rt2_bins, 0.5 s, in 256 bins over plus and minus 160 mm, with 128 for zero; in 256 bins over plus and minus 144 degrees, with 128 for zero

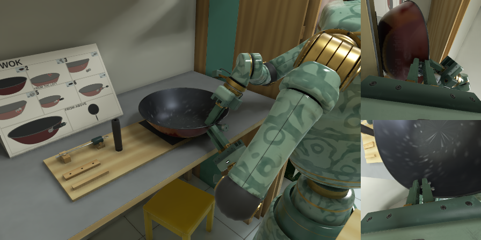R 370 157 98, 35 39 -85, 0 -91 -42, 9. L 351 172 76, 81 -20 56, -56 7 83, 12. Base. Camera 24 830 537, 49 -71 -50, -82 -57 1

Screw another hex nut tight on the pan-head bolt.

0 128 128 128 128 128 128 240 129 127 126 110 130 116 255 128 128 128
